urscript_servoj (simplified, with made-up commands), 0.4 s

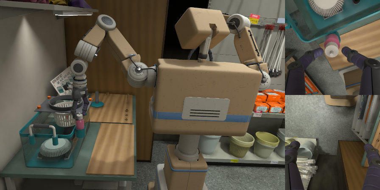R joints 155 -12 -143 65 -69 83 58, 390 -119 473, 0 0 -100, 0 100 0, 126, tips 0 -74 146, 0 74 147. L joints 139 30 65 138 57 22 -116, 4 541 251, 0 2 -100, 93 -37 -1, 36, tips 0 27 146, 0 -26 147. Torso joints 523. Base. Camera -864 329 711, 93 -8 -37, -5 -100 7
right: servoj([2.6985, -0.2066, -2.5044, 1.1274, -1.2115, 1.4462, 1.0187])
right: rq_move(0)
right: set_thumb([0.000, -0.074, 0.146])
right: set_index([0.000, 0.074, 0.147])
left: servoj([2.4180, 0.5276, 1.1267, 2.4009, 0.9905, 0.3863, -2.0265])
left: rq_move(182)
left: set_thumb([0.000, 0.027, 0.146])
left: set_index([0.000, -0.026, 0.147])
set_torso([0.523])
set_base([0.000, 0.000, 0.0000])

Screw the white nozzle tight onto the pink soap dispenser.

right: servoj([2.7012, -0.2096, -2.5105, 1.1252, -1.2080, 1.4530, 1.0178])
left: servoj([2.4216, 0.5160, 1.1351, 2.3746, 0.9754, 0.4171, -1.1152])
set_torso([0.522])
